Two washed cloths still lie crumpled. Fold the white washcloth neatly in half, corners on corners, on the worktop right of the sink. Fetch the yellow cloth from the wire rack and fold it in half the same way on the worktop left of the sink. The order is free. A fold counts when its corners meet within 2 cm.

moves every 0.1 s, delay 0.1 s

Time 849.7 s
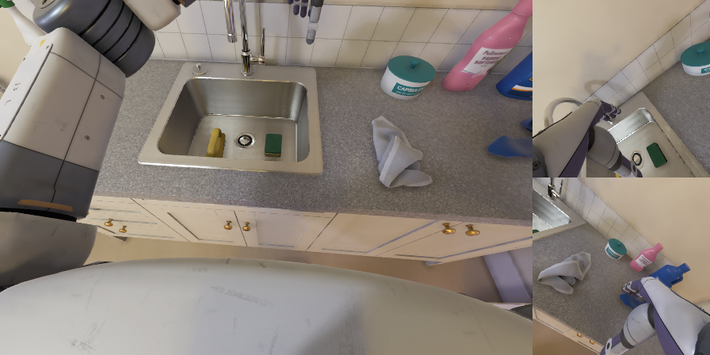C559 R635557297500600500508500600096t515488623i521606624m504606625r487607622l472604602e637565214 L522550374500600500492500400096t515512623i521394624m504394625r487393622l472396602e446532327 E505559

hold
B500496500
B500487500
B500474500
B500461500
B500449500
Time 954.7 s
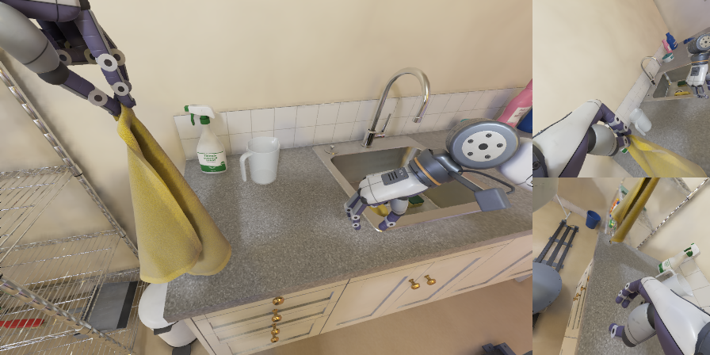C539 R556587320505600499403505523036t515521625i524573625m506572625r490540566l479539559e639553265 L457518310519593532453537420000t515463626i525450626m508449627r490457556l478458551e371526253 E488539

B501461500
L498500500500500499500 B501466500
B501470500
B500475500
B500480500
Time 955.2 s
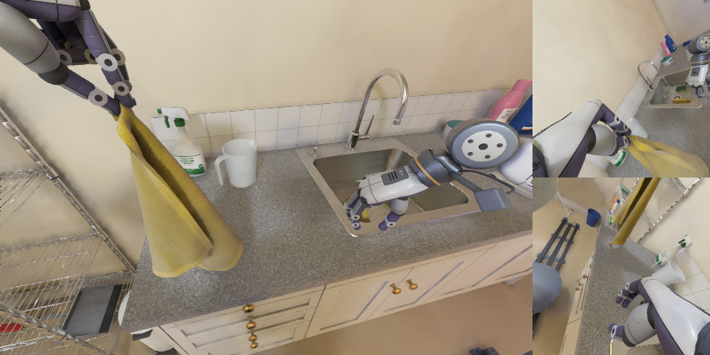C539 R556587320505600499403505523036t515521625i524573625m506572625r490540566l479539559e637553265 L457518310519593532453537420000t515463626i525450626m508449627r490457556l478458551e370526252 E488539

B500485500
B500490500
hold
hold
hold
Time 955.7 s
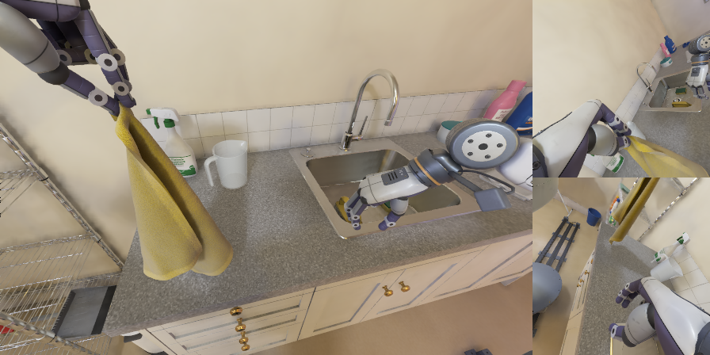C539 R555587320505600499403505523036t515521625i524573625m506572625r490540566l479539559e636553264 L457518310519593532453537420000t515463626i525450626m508449627r490457556l478458551e368526252 E488539

hold
hold
hold
hold
hold
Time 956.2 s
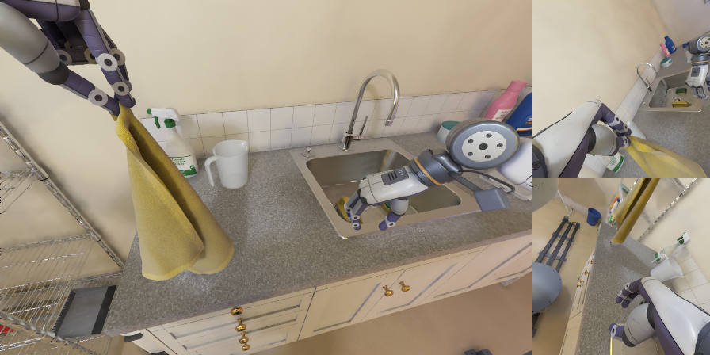C539 R556587320505600499403505523036t515521625i524573625m506572625r490540566l479539559e636553264 L457518310519593532453537420000t515463626i525450626m508449627r490457556l478458551e369526252 E489539

hold
hold
hold
hold
hold
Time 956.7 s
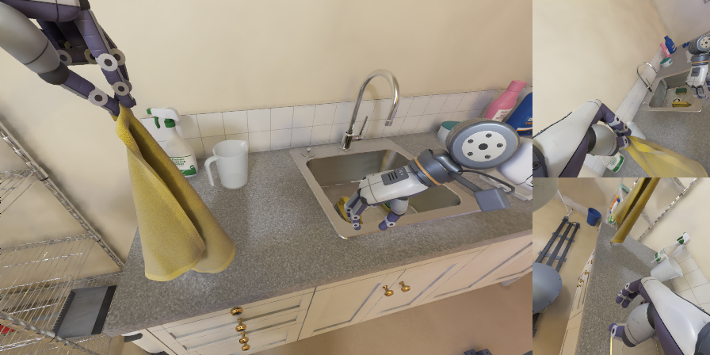C539 R556587320505600499403505523036t515521625i524573625m506572625r490540566l479539559e636553265 L457518310519593532453537420000t515463626i525450626m508449627r490457556l478458551e369526252 E489539

hold
hold
hold
hold
hold
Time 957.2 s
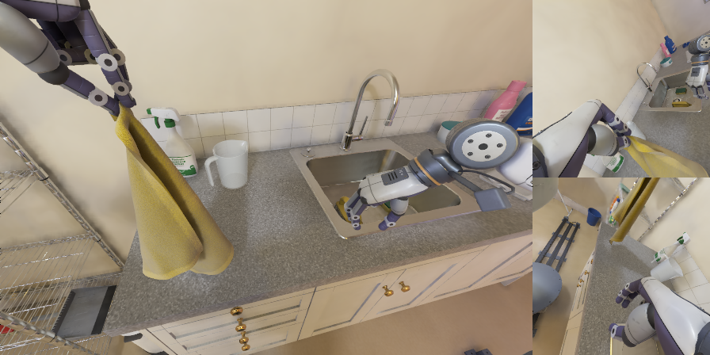C539 R556587320505600499403505523036t515521625i524573625m506572625r490540566l479539559e636553265 L457518310519593532453537420000t515463626i525450626m508449627r490457556l478458551e369526252 E489539

hold
hold
R486494500495505503500t500498500i500502500m500502500
R472487501490510507500
R462483502487513509500
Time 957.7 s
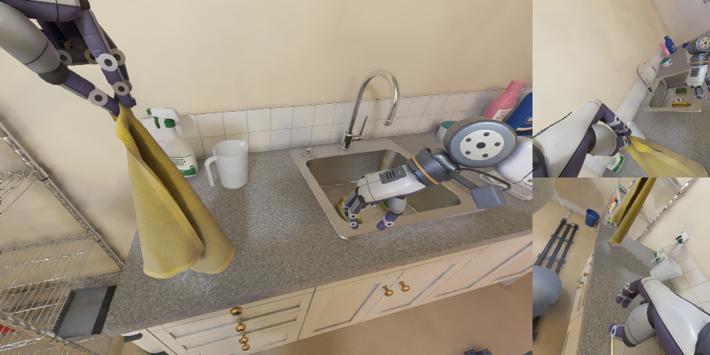C539 R551585320501600493404503528038t515520625i524574626m506574625r490540566l479539559e635554269 L457518310519593532453537420000t515463626i525450626m508449627r490457556l478458551e369526253 E489539

R462483502486514509500
R462484501486514509500
R463484500487514509500
R463484500487513509500
R463484500487513509500
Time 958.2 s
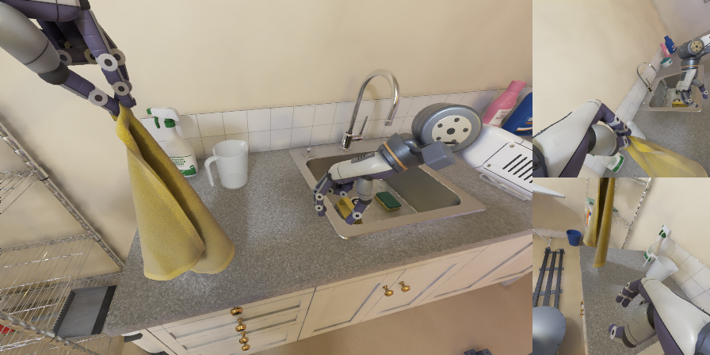C539 R532577320483595473413498549039t515520625i524574626m506574625r490540566l479539559e629559284 L457518310519593532453537420000t515463626i525450626m508449627r490457556l478458551e369526253 E489539

R463485501487514510500
R464486500487514510500
R466487499486514509500e489502518
R468489498486513509500e489500516
R464492496488513510500
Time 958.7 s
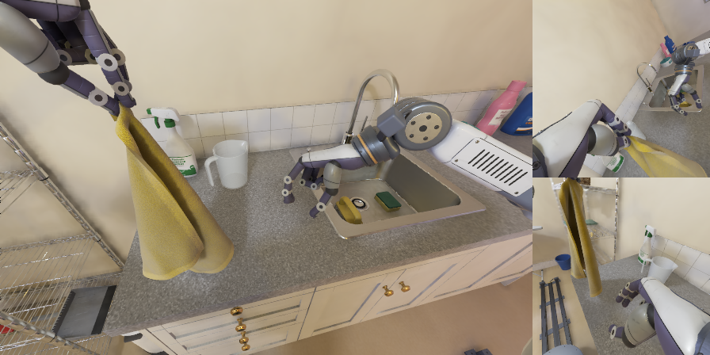C539 R514570319461582459426499568040t515520625i524574626m506574625r490540566l479539559e623561295 L457518310519593532453537420000t515463626i525450626m508449627r490457556l478458551e369526252 E489539

R459494494489513511500
R456497491490514512500
R456500490490514513500
R457503488490514513500
R460504487490512513500
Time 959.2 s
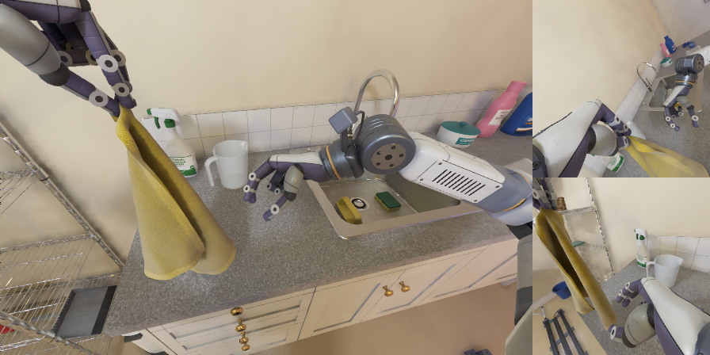C539 R492568315437565457443499582040t515520625i524574626m506574625r490540566l479539559e615565304 L457518310519593532453537420000t515463626i525450626m508449627r490457556l478458551e369526252 E489539

R473503491493508509500
hold
hold
hold
hold
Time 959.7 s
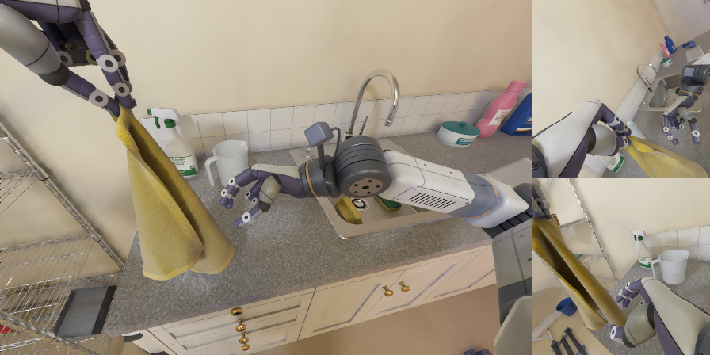C539 R485569313429557458449500586040t515520625i524574626m506574625r490540566l479539559e611568307 L457518310519593532453537420000t515463626i525450626m508449627r490457556l478458551e369526252 E489539

hold
hold
hold
hold
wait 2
R507510499 L500512501
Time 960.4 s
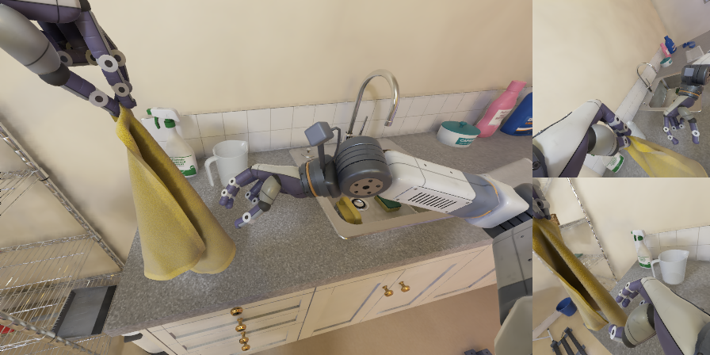C539 R485569313429557458449500586040t515520625i524574626m506574625r490540566l479539559e611568307 L457518310519593532453537420000t515463626i525450626m508449627r490457556l478458551e369526252 E489539

R513521498 L500524501
R517528497500499500500e522504477 L503531499
R516527496500497500500 L506526494
R514524496500495500500 L509521490
R510521496500494500500 L511517487
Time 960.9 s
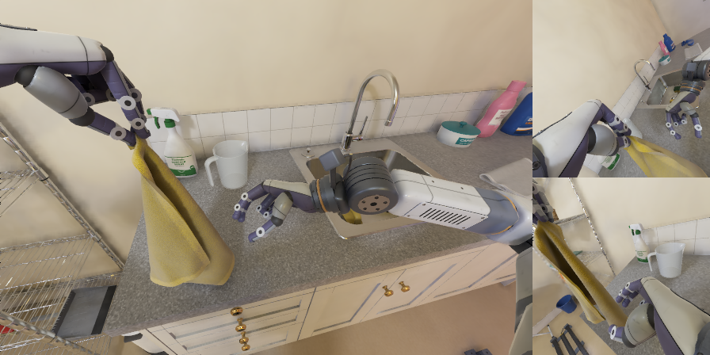C539 R492580311431557456446500584040t515520625i524574626m506574625r490540566l479539559e619569298 L459529309519593532453538420000t515463626i525450626m508449627r490457556l478458551e366531251 E489539

R508519497500493500500 L512514486
R508518497501493500500 L512512485
R508517497501493500500 L512512485
R508516496500494500500 L512511485
R505511497500496500500 L508507490
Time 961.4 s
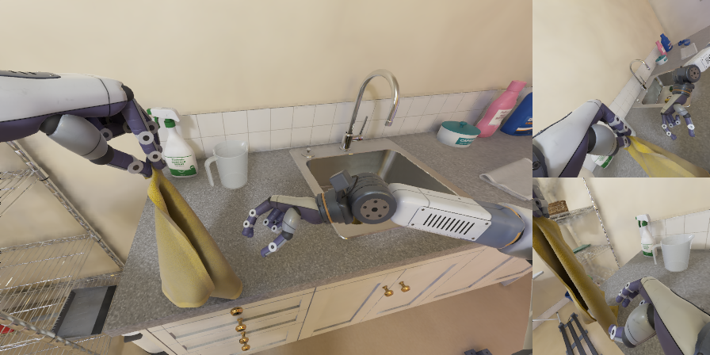C539 R496588309436557449437499578040t515520625i524574626m506574625r490540566l479539559e622571293 L464536302519593532453537420000t515463626i525450626m508449627r490457556l478458551e367530251 E489539

hold
hold
hold
L500500500
hold
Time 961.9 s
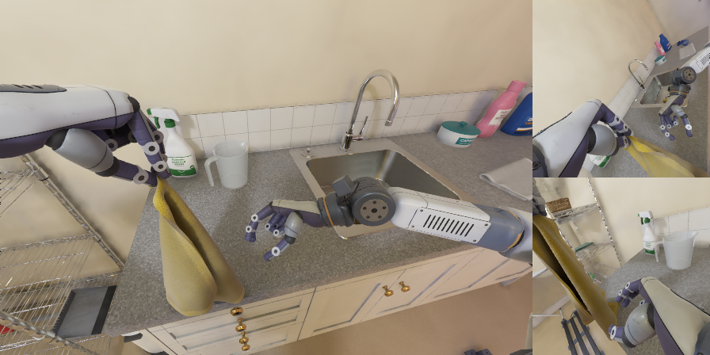C539 R497590309437557448436499577040t515520625i524574626m506574625r490540566l479539559e622571293 L465537301519593532453537420000t515463626i525450626m508449627r490457556l478458551e367530251 E489539

hold
hold
hold
hold
hold
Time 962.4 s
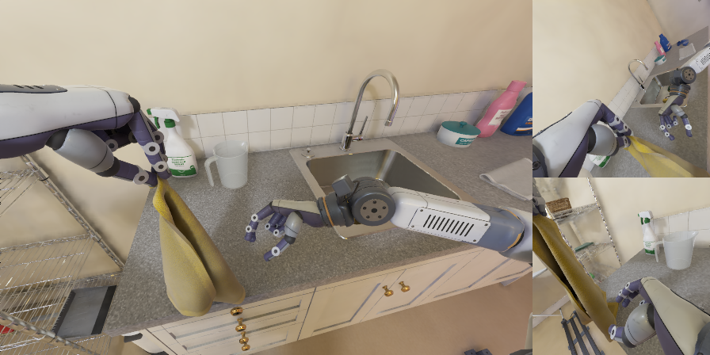C539 R497590309437557448436499577040t515520625i524574626m506574625r490540566l479539559e622571293 L465537301519593532453537420000t515463626i525450626m508449627r490457556l478458551e367530251 E489539

hold
hold
hold
hold
hold
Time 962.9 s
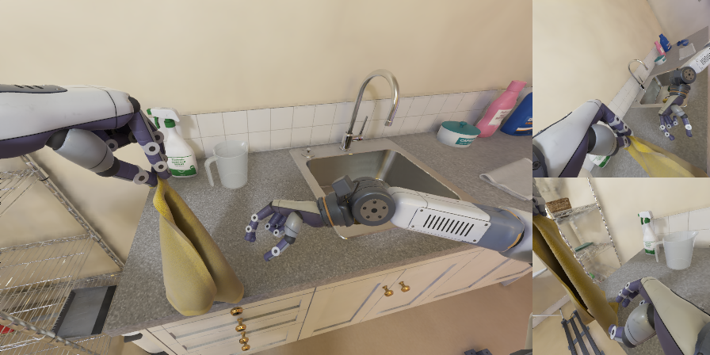C539 R497590309437557448436499577040t515520625i524574626m506574625r490540566l479539559e622571293 L465537301519593532453537420000t515463626i525450626m508449627r490457556l478458551e367530251 E489539

hold
hold
hold
hold
hold
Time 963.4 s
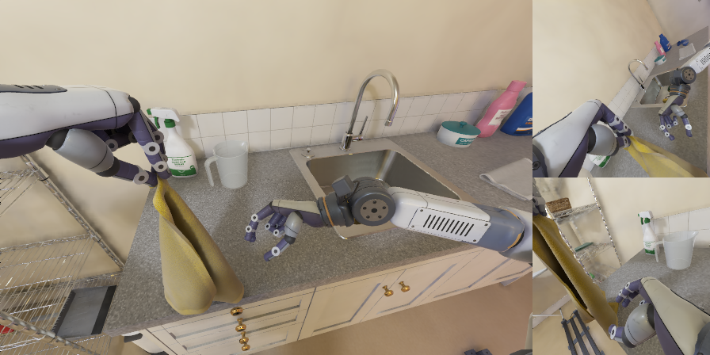C539 R497590309437557448436499577040t515520625i524574626m506574625r490540566l479539559e622571293 L465537301519593532453537420000t515463626i525450626m508449627r490457556l478458551e367530251 E489539

hold
hold
hold
hold
hold
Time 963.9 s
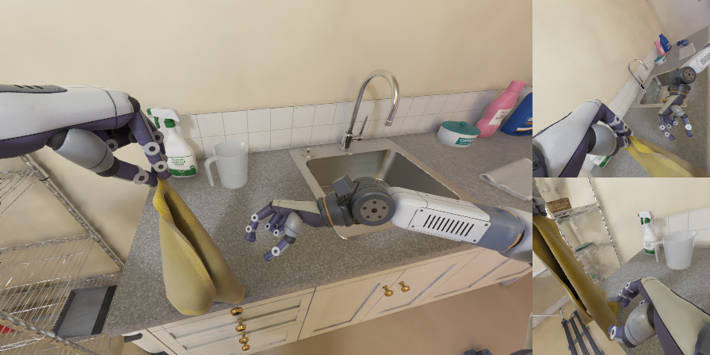C539 R497590309437557448436499577040t515520625i524574626m506574625r490540566l479539559e622571293 L465537301519593532453537420000t515463626i525450626m508449627r490457556l478458551e367530251 E489539

hold
hold
hold
hold
hold
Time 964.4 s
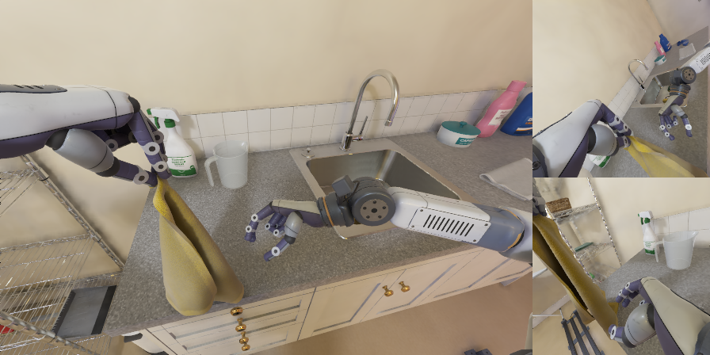C539 R497590309437557448436499577040t515520625i524574626m506574625r490540566l479539559e622571293 L465537301519593532453537420000t515463626i525450626m508449627r490457556l478458551e367530251 E489539

hold
hold
hold
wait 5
R498489506 L497487506502496499500
R496478513 L494474512505492498500e504488499
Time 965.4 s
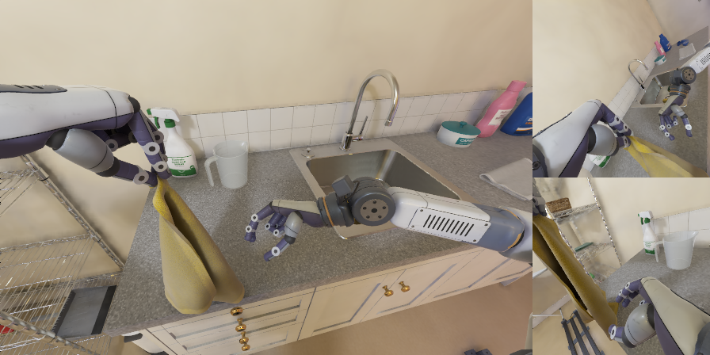C539 R497589309437557448436499577040t515520625i524574626m506574625r490540566l479539559e622571293 L465536301519593532453537420000t515463626i525450626m508449627r490457556l478458551e367529251 E489539

R494470519 L491466517507489497500
R493470520 L490468519507489497500
R492473520499501500500 L489474520508488497500
R491476521499503500500 L489481521510487497500
R490481521500504499500e488491516 L489488522511487497500
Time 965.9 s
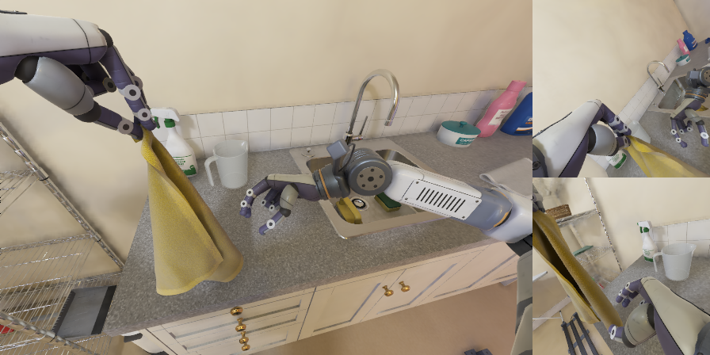C539 R494576318437557448437500577040t515520625i524574626m506574625r490540566l479539559e616569301 L461522310516587546470549418000t515463626i525450626m508449627r490457556l478458551e369524252 E489539

R489482521500505500500 L489492523511488497500
R489483521500505500500 L489494523510488497500
R489483520500505500500 L489495522510488498500
R493489514 L493497515507492499500
R497496505
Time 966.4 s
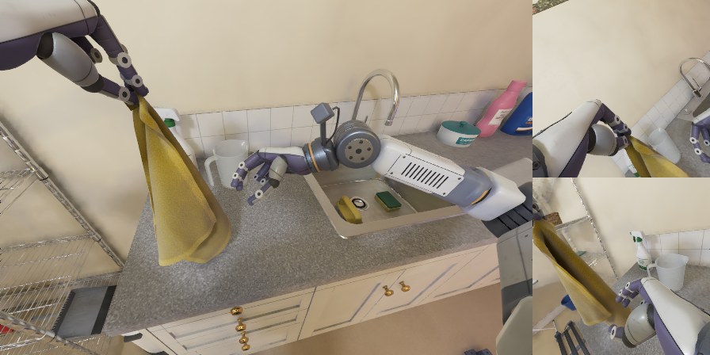C539 R488567328433558453443500582040t515520625i524574626m506574625r490540566l479539559e610566308 L455518321509578562488563423000t515462626i525450626m508449627r490457556l478458551e371524255 E489539

hold
hold
hold
hold
hold
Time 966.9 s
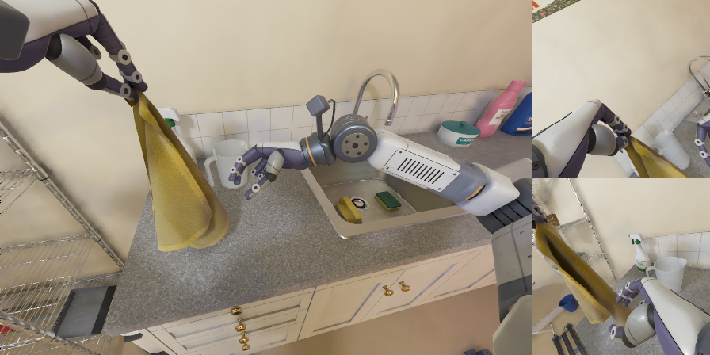C539 R488567329433558453443500582040t515520625i524574626m506574625r490540566l479539559e610566308 L455518322508577564489564424000t515462626i525450626m508449627r490457556l478458551e371524255 E489539

R500500500
hold
hold
hold
hold
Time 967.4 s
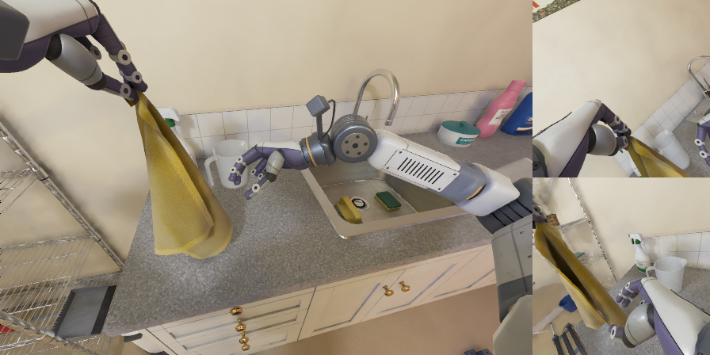C539 R488567329433558453443500582040t515520625i524574626m506574625r490540566l479539559e610566308 L455518322508577564489564424000t515462626i525450626m508449627r490457556l478458551e371524255 E489539

hold
hold
hold
hold
hold
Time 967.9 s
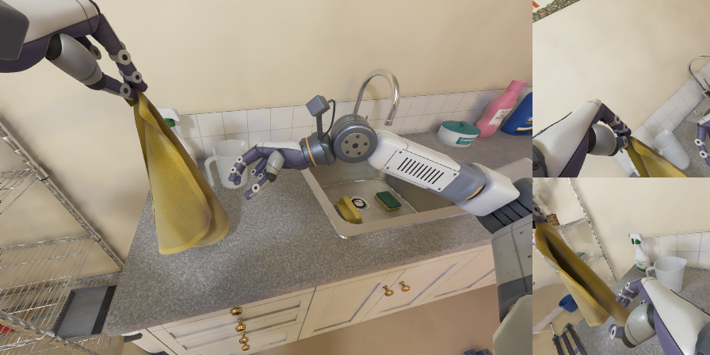C539 R488567329433558453443500582040t515520625i524574626m506574625r490540566l479539559e610566308 L455518322508577564489564424000t515462626i525450626m508449627r490457556l478458551e371524255 E489539

hold
hold
hold
hold
hold
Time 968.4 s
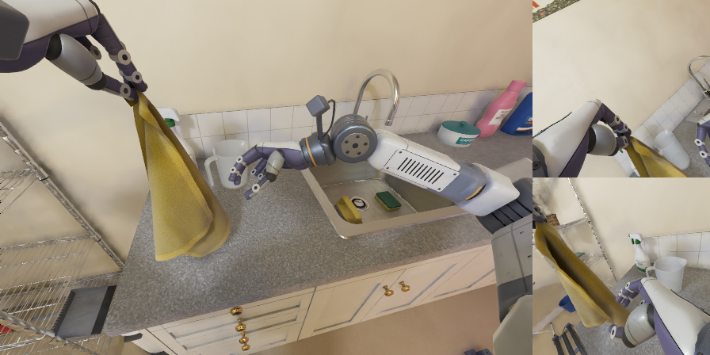C539 R488567329433558453443500582040t515520625i524574626m506574625r490540566l479539559e610566308 L455518322508577564489564424000t515462626i525450626m508449627r490457556l478458551e371524255 E489539

hold
hold
hold
hold
hold
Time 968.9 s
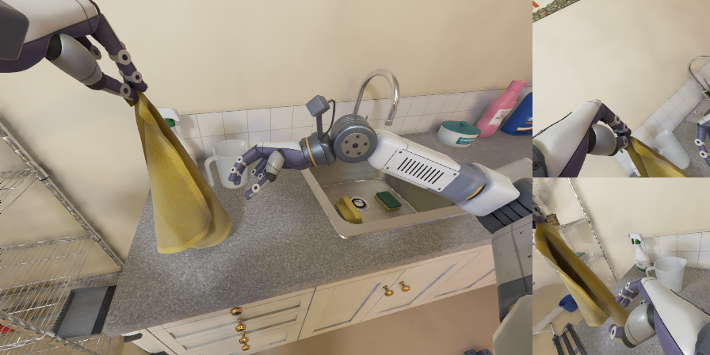C539 R488567329433558453443500582040t515520625i524574626m506574625r490540566l479539559e610566308 L455518322508577564489564424000t515462626i525450626m508449627r490457556l478458551e371524255 E489539

hold
hold
hold
hold
hold
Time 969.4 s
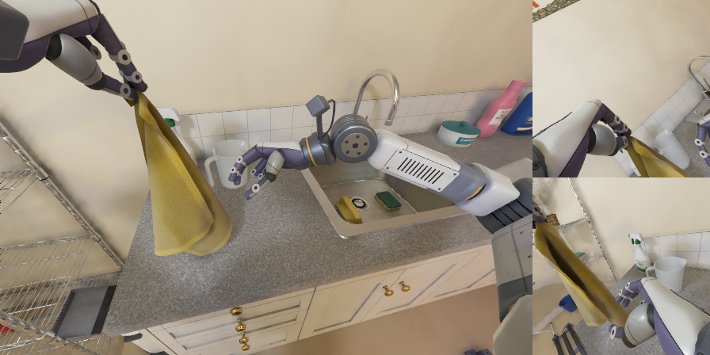C539 R488567329433558453443500582040t515520625i524574626m506574625r490540566l479539559e610566308 L455518322508577564489564424000t515462626i525450626m508449627r490457556l478458551e371524255 E489539

hold
hold
hold
hold
hold
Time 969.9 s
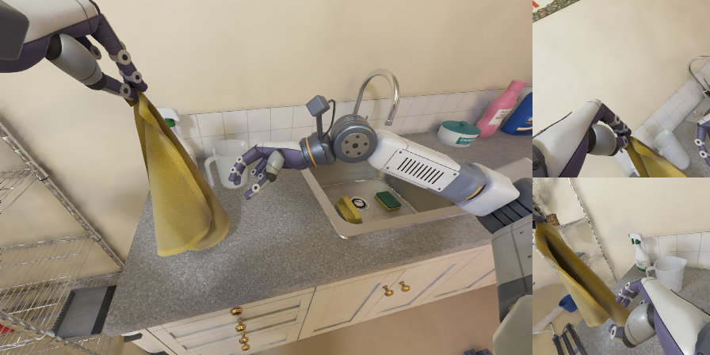C539 R488567329433558453443500582040t515520625i524574626m506574625r490540566l479539559e610566308 L455518322508577564489564424000t515462626i525450626m508449627r490457556l478458551e371524255 E489539

hold
hold
hold
hold
hold
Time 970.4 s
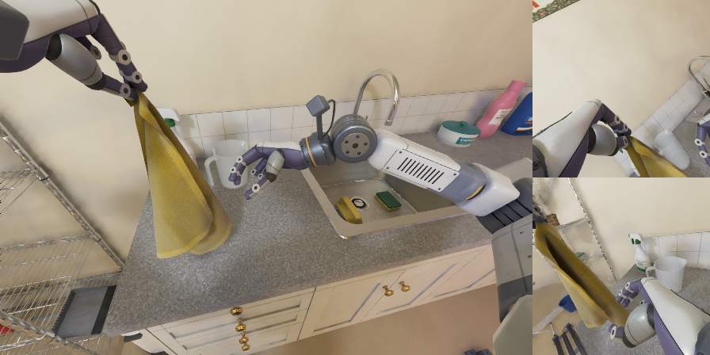C539 R488567329433558453443500582040t515520625i524574626m506574625r490540566l479539559e610566308 L455518322508577564489564424000t515462626i525450626m508449627r490457556l478458551e371524255 E489539

hold
hold
hold
hold
hold
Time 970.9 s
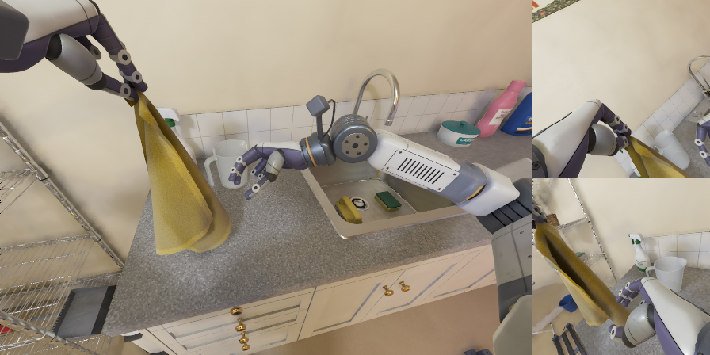C539 R488567329433558453443500582040t515520625i524574626m506574625r490540566l479539559e610566308 L455518322508577564489564424000t515462626i525450626m508449627r490457556l478458551e371524255 E489539

hold
hold
hold
hold
hold
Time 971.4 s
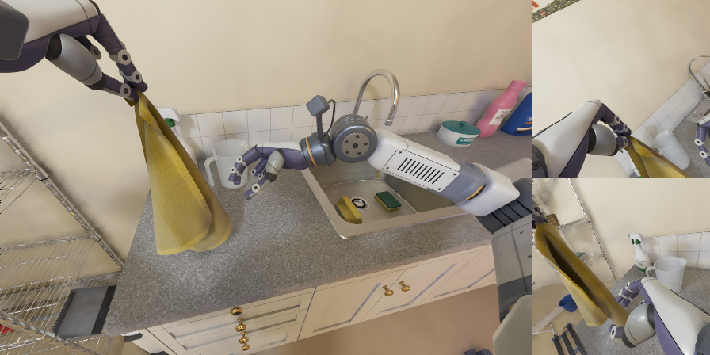C539 R488567329433558453443500582040t515520625i524574626m506574625r490540566l479539559e610566308 L455518322508577564489564424000t515462626i525450626m508449627r490457556l478458551e371524255 E489539

hold
hold
hold
hold
hold
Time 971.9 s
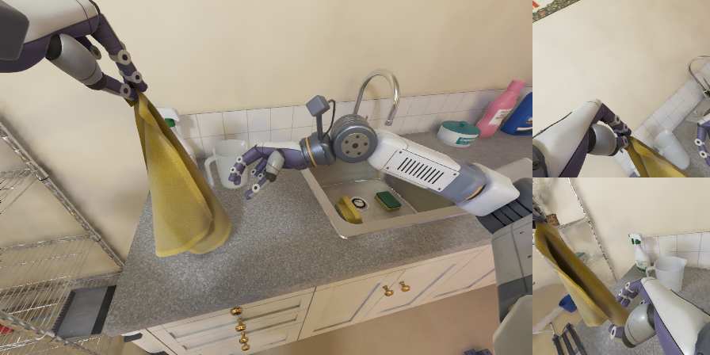C539 R488567329433558453443500582040t515520625i524574626m506574625r490540566l479539559e610566308 L455518322508577564489564424000t515462626i525450626m508449627r490457556l478458551e371524255 E489539

hold
hold
hold
hold
hold
R490495495500501500500t500503500i500497500m500498500
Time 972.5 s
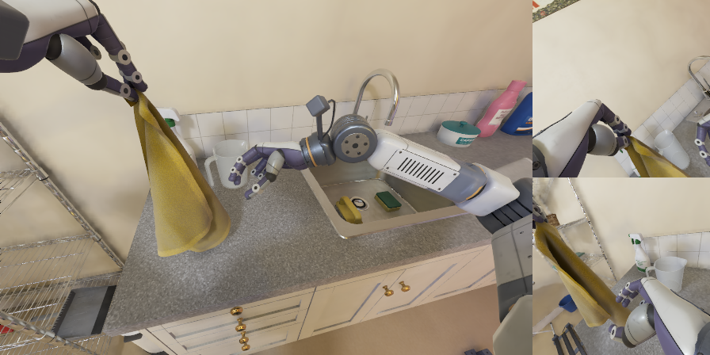C539 R488567329433558453443500582040t515520625i524574626m506574625r490540566l479539559e610566308 L455518322508577564489564424000t515462626i525450626m508449627r490457556l478458551e371524255 E489539

R479491490500502500500t500505500i500498500
R472488485500503501500t501509498i499496499m500496499r500501498l500500498
R472489486500503501500t500504500i500498500m500499500r500501500l500499500
R478494487t500498500i500499500l500500501
R483499489500501500500r500500501
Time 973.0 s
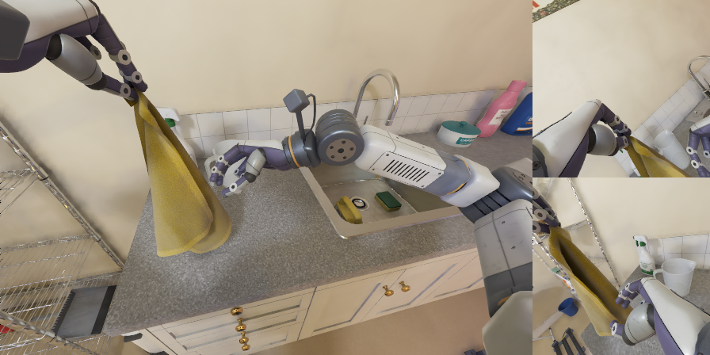C539 R477562323431557456446500584030t515526624i524571625m506571625r490541566l479539559e602563315 L455518322508577564489564424000t515462626i525450626m508449627r490457556l478458551e371524255 E489539

R488504490
R490505491
R491507491
R492508492500499500500
R494510492
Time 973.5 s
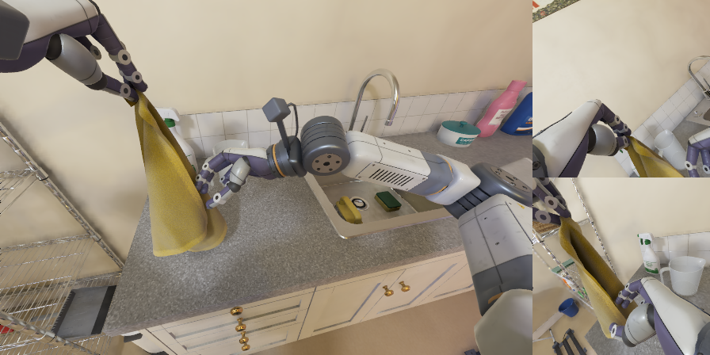C539 R472565319431557456446500584034t515522624i524571625m506572625r490541566l478539560e598564318 L455518322508577564489564424000t515462626i525450626m508449627r490457556l478458551e371524255 E489539

R496511493500498500500
R498513494500496500500
R499515497500494500500
R501517500500492500500e503506497
R503518502500491500500e504506496
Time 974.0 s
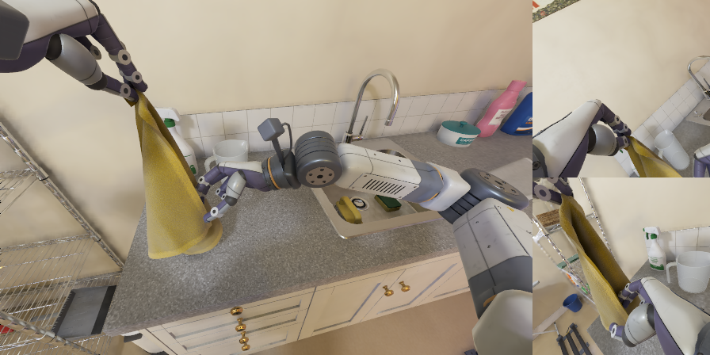C539 R471572316434557451440500580034t515522624i524571625m506572625r490541566l478539560e597568317 L455518322508577564489564424000t515462626i525450626m508449627r490457556l478458551e371524255 E489539

R504518502500490500500
R504519502500489500500
R504518502500489500500
R503517502500490500500
R502511501
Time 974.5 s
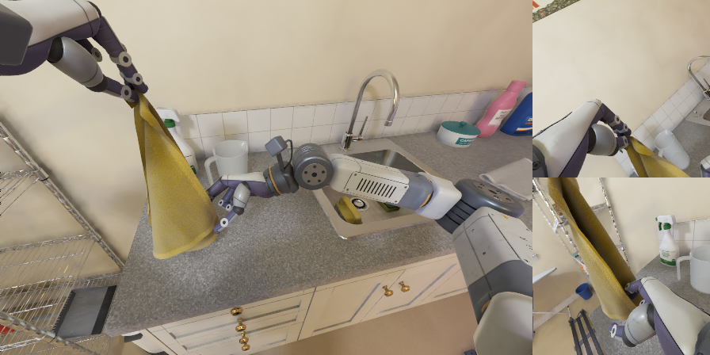C539 R473581317444557440427500568034t515522624i524571625m506572625r490541566l478539560e598573316 L455518322508577564489564424000t515462626i525450626m508449627r490457556l478458551e370524255 E489539

hold
hold
hold
hold
hold
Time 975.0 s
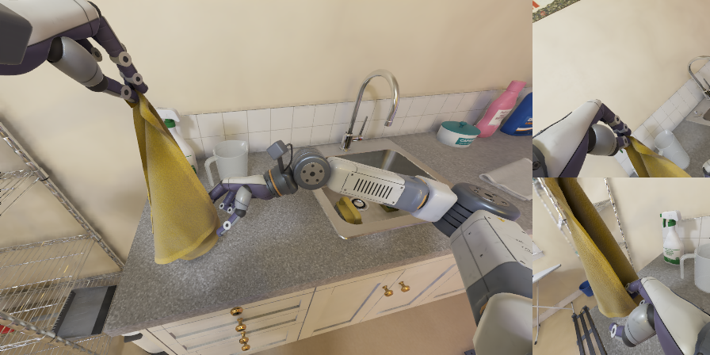C539 R473582317445557439426500567034t515522624i524571625m506572625r490541566l478539560e598574316 L455518322508577564489564424000t515462626i525450626m508449627r490457556l478458551e370524255 E489539

hold
hold
hold
hold
hold
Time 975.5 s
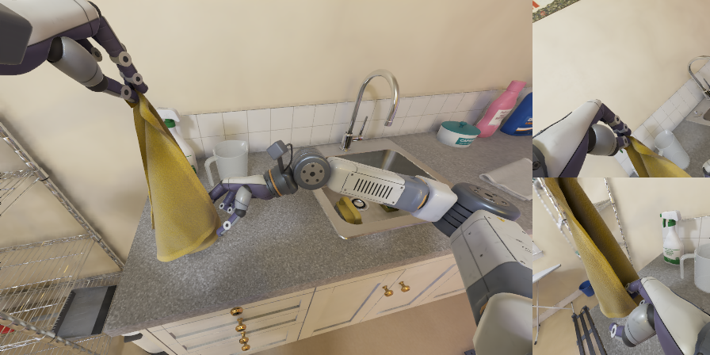C539 R473582317445557439426500567034t515522624i524571625m506572625r490541566l478539560e598574316 L455518322508577564489564424000t515462626i525450626m508449627r490457556l478458551e370524255 E489539

hold
hold
R501501504
R502502507t500505500i500495500m500495500
R502502507
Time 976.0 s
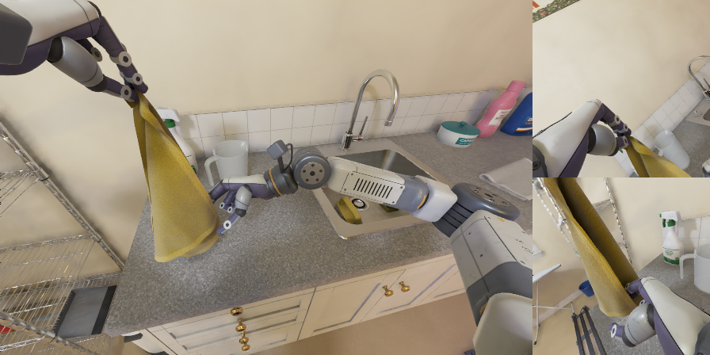C539 R473582318445557439426500567032t515523624i524570625m506571625r490541566l478539560e598575315 L455518322508577564489564424000t515462626i525450626m508449627r490457556l478458551e370524255 E489539

Rt500505500i500495500
Rt500504500i500495500m500495500
Rt500504500i500495500m500495500
Rt500504500i500495500m500495500
Rt500504500i500495500m500495500
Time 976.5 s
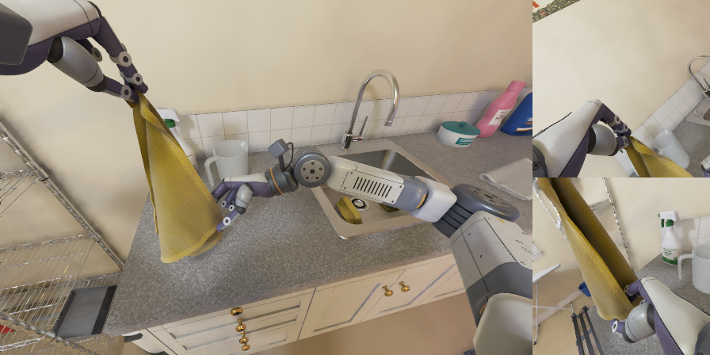C539 R474583319445557439426500567016t515531624i524562625m506562625r490541566l478539560e598575315 L455518322508577564489564424000t515462626i525450626m508449627r490457556l478458551e370524255 E489539

Rt500504500i500495500m500495500
Rt500504500i500495500m500495500
Rt500504500i500494500m500495500
Rt500504500i500494500m500495500
Rt500504500i500494500m500495500
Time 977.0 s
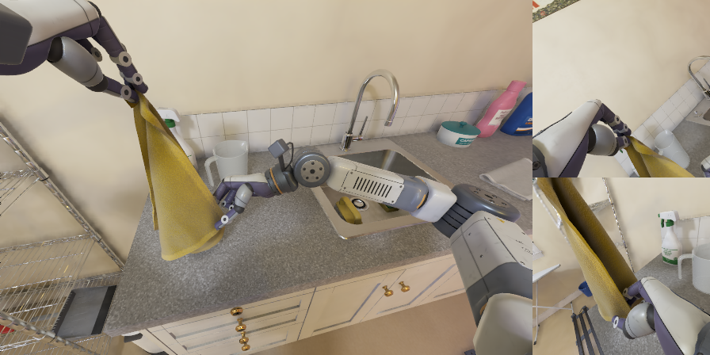C539 R474583319445557439426500567003t515536624i524554626m506555625r490541566l478539560e598575315 L455518322508577564489564424000t515462626i525450626m508449627r490457556l478458551e370524255 E489539

Rt500504500i500494499m500495500
Rt500505500i500494499m500495500
Rt500506500m500494500
Rt500505499i498496499m500497499
Rt500513496i497493498m499494497r500500499l501500498
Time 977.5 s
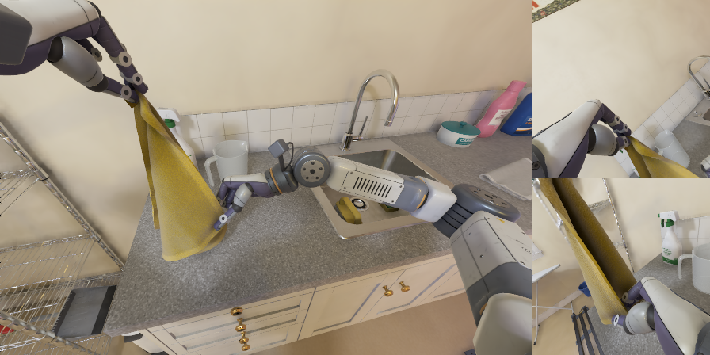C539 R474583319445557439426500567000t515536626i525550626m507551627r490541566l478539560e598575315 L455518322508577564489564424000t515462626i525450626m508449627r490457556l478458551e370524255 E489539

Rt501519494i497491497m499491495r500500497
Rt502521493i497490496m499490495l501500497
Rr500500497
Rt501520493r500500497l500500497
hold
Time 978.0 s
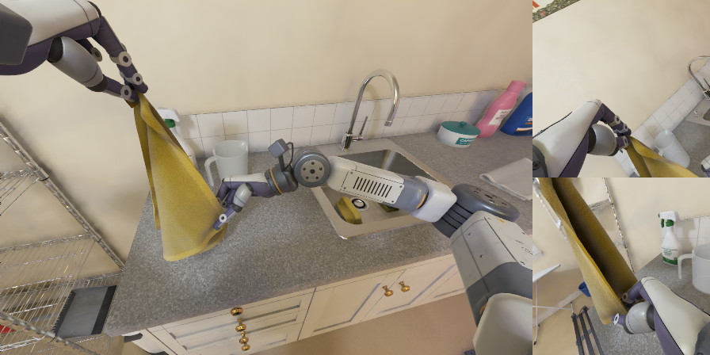C539 R474583319445557439426500567000t516537626i525549626m507550626r490541562l479539556e598575315 L455518322508577564489564424000t515462626i525450626m508449627r490457556l478458551e370524255 E489539

Rr500500497l500500498
Rr500500497l500501498
Rl500501498
Rr500501497l500501498
Rl500501498
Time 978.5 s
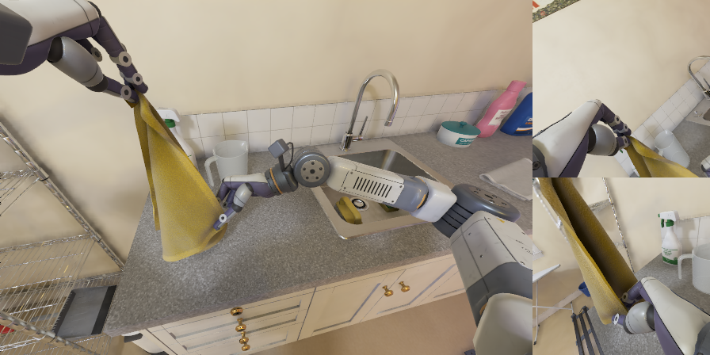C539 R474583319445557439426500567000t516537626i525549625m507550626r491541558l479540553e598575315 L455518322508577564489564424000t515462626i525450626m508449627r490457556l478458551e370524255 E489539

hold
Rr499501499l500501499
Rl500501499
Rr499501499
Rr500501499
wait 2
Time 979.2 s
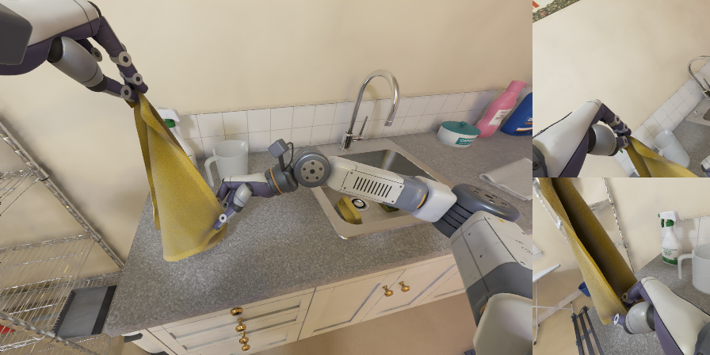C539 R474583319445557439426500567000t516537626i525549625m507550626r490543556l478542551e598575315 L455518322508577564489564424000t515462626i525450626m508449627r490457556l478458551e370524255 E489539

hold
R502498500501500499500 L500500500499500500500
R513487500506501495500 L498503497495499500500
R527475501512503490500 L496505493491498500500
R536466501515504487500 L495507490488498501500
R537466501515505487500 L495507489488498501500
